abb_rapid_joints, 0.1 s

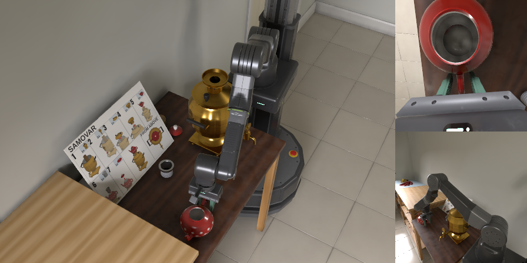R joints -10 69 58 0 52 7, 702 47 36, 0 0 -100, 6 -100 0, 40. Torso joints 421. Camera 1564 436 1429, -62 -30 -73, -44 90 0
MoveAbsJ [-10.1,69.3,58.4,-0.2,52.2,6.8], vmax, fine, tool0;
g_MoveTo 40.4;
Set_torso [420.8];

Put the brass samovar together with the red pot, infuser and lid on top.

g_MoveTo 0.4;
